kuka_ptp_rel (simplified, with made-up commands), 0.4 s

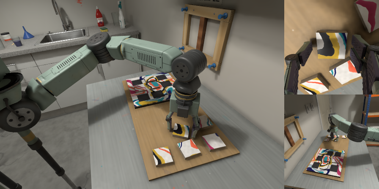R joints -27 108 90 90 72 90 -115, 740 -183 34, 0 0 -100, 79 -62 0, 72. Torso joints 580. Base. Camera 525 -485 459, 21 78 -60, 94 -32 -8

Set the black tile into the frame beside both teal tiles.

PTP_REL {A1 0.00, A2 -0.15, A3 0.07, A4 0.06, A5 0.15, A6 -0.10, A7 0.44}
GRIP(32.4)
